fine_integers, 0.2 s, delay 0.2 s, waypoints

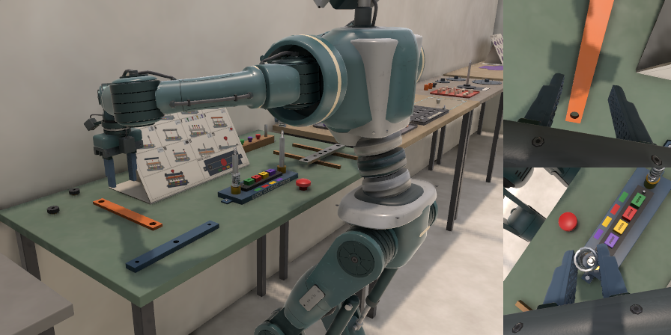R 323 -108 190, -40 40 -82, 70 71 0, 23. L 467 370 98, -1 0 -100, 0 -100 0, 50. Base. Camera -470 994 502, 60 -73 -33, -77 -64 0
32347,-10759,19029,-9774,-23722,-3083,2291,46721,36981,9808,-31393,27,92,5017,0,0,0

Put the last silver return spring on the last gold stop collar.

32283,-10693,16090,-9750,-23619,-3126,0,46708,36967,9849,-31412,-43,67,5017,-57,34,2
